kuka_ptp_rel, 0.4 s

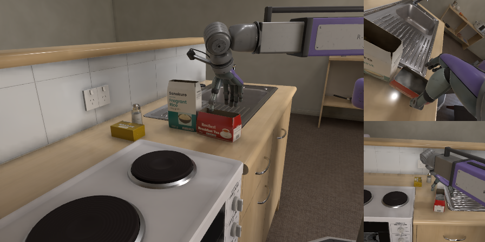R joints 13 91 90 -28 -107 128, 554 -209 105, 13 -2 -99, -79 -60 -9, 93, tips 15 -8 122, 21 101 120, 4 104 123, -13 104 120, -28 101 99. Torso joints 707. Camera 885 523 332, -25 -91 -33, -96 27 -3

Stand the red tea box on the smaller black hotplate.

PTP_REL {A1 0.14, A2 -4.82, A3 1.8, A4 1.07, A5 4.32, A6 2.71}
GRIP(81.8)
SET_thumb({thumb_x 0.1, thumb_y 6.8, thumb_z 0.1})
SET_index({index_x 0.0, index_y -2.2, index_z 1.0})
SET_middle({middle_x 0.0, middle_y -6.5, middle_z 0.0})
SET_ring({ring_x 0.0, ring_y -5.9, ring_z 0.1})
SET_little({little_x 0.9, little_y -5.0, little_z 2.1})
